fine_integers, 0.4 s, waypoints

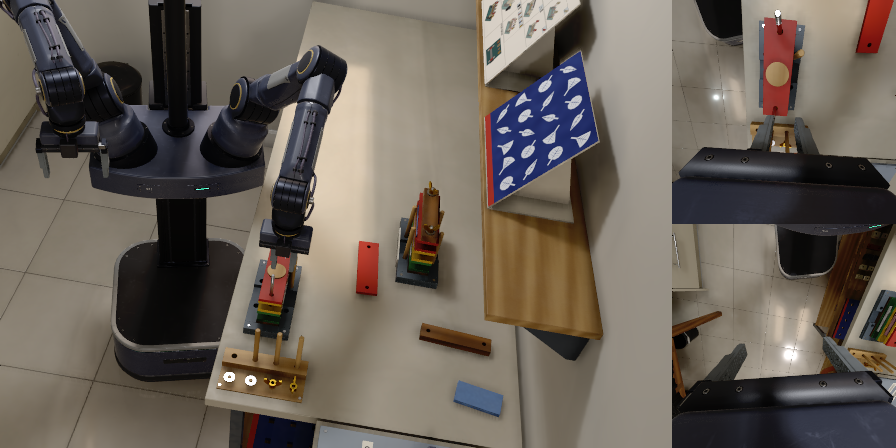R 391 -213 382, 0 0 -100, 0 100 0, 110. L 539 232 223, -1 1 -100, 26 96 0, 30. Base. Camera 1623 23 1535, -66 19 -72, 15 98 13
39136,-21273,38168,-1,-31404,5,11000,53928,23213,22274,-4163,-31047,-73,2955,0,0,0

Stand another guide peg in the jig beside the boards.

39155,-21285,38153,1,-31393,-2,11000,66078,17008,17700,-4179,-31159,-63,2955,-5,0,0
